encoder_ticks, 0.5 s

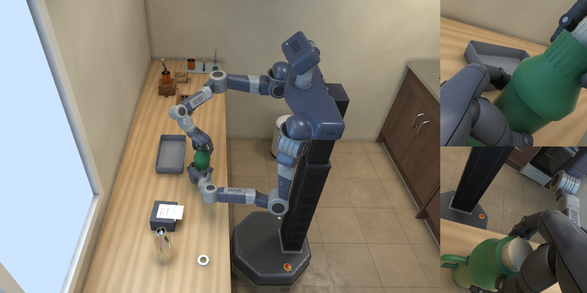R joints 6 86 -91 55 121 -100 -109, 454 1 221, 2 -1 -100, -94 35 -2, 57, tips 15 10 125, 23 82 126, 5 81 126, -10 43 56, -22 42 51. L joints 54 15 -64 78 89 -60 -10, 455 7 108, -28 -90 -34, -95 30 0, 71, tips 15 -6 125, 24 -92 125, 6 -92 125, -10 -42 56, -22 -42 51. Torso joints 687. Base. Camera 416 1204 1346, -3 -74 -67, -100 1 3
2119,3027,1014,2672,3424,914,809,57,15,10,125,23,82,126,5,81,126,-10,43,56,-22,42,51,2659,2222,1319,2930,3058,1362,1938,71,15,-6,125,24,-92,125,6,-92,125,-10,-42,56,-22,-42,51,687,0,0,2048

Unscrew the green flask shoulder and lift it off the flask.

2326,3104,940,3011,3345,1363,1543,70,15,4,125,24,89,126,6,89,126,-10,41,65,-21,39,58,2660,2224,1319,2937,3056,1361,1945,56,18,-50,115,22,-69,125,5,-71,122,-10,-41,57,-21,-41,51,683,0,0,2048
